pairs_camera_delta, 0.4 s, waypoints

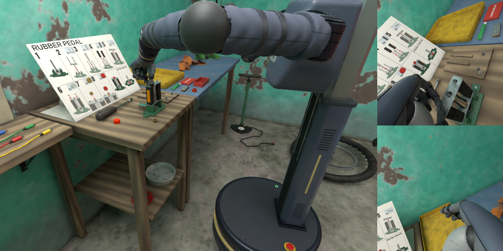R -9 -475 1086, -76 65 -5, -47 -49 73, 96, tips 15 -12 123, 21 106 124, 4 106 125, -13 107 122, -28 104 102. L -158 -152 845, -3 88 47, 51 42 -75, 0, tips 18 -35 106, 19 -55 108, 7 -44 64, -10 -41 57, -22 -41 52. Base. Camera 1190, 3 -88 -48

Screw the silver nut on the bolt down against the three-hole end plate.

R: position x=-1 y=+0 z=+0 | L: position x=+0 y=+0 z=+2 rotation rx=-0.6 ry=+20.6 rz=+11.2 thumb thumb_x=-1 thumb_y=-3 thumb_z=-2 index index_x=+1 index_y=+5 index_z=-2 middle middle_x=+0 middle_y=-1 middle_z=-1 ring ring_x=+0 ring_y=-1 ring_z=-1 little little_x=+0 little_y=-1 little_z=+0 | base forward=+0 left=+0 turn_left=+0.0
